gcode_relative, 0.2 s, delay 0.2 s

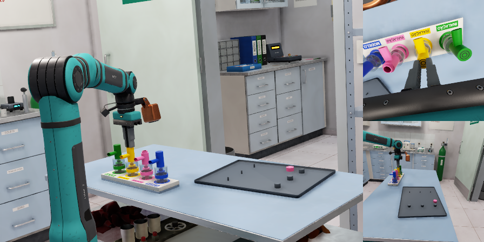R 541 271 141, 1 0 -100, 9 100 0, 12. Camera -708 -1081 530, 74 65 -17, 64 -76 -8

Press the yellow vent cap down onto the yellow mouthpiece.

G91 G1 X-0.6 Y-0.6 Z-5.9
